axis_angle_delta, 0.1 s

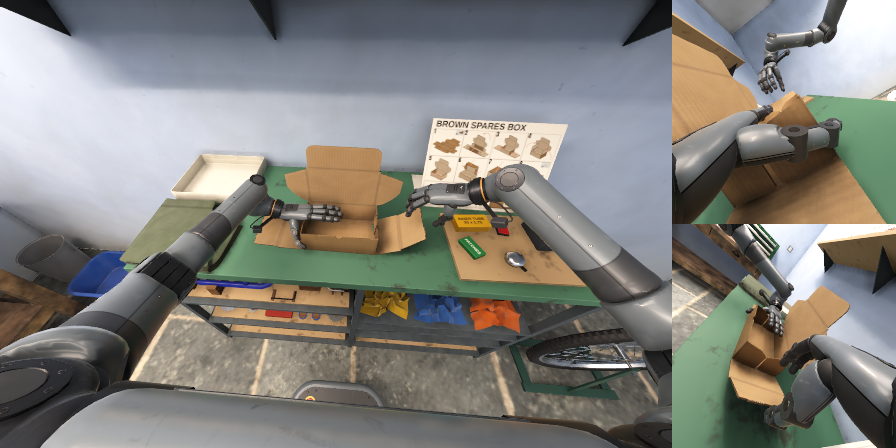R 562 -214 137, 13 18 -97, 33 92 22, 63, tips 17 8 124, 27 89 125, 6 88 125, -16 88 121. L 587 103 8, -8 -54 -84, -8 84 -54, 96, tips 98 -29 88, 34 -146 93, 6 -153 101, -22 -144 97. Base. Head 4 50. Camera 122 5 608, 64 5 -77, 7 -100 0

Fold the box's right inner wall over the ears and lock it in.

right position: -0.4 -4.4 -0.9; rotation: 0.71 0.47 -0.53 4.7; gripper: 5.6; thumb: 0.0 0.4 0.0; index: 0.0 -0.3 0.0; middle: 0.0 -0.5 0.0; ring: 0.0 -0.4 0.0
left position: 0.0 0.0 -1.0; rotation: -0.37 0.93 0.00 2.0; thumb: -0.1 -0.2 0.0; index: 0.0 0.0 -0.1; middle: 0.0 0.1 0.0; ring: 0.0 0.0 0.0
base: 0.0 0.0 0.0
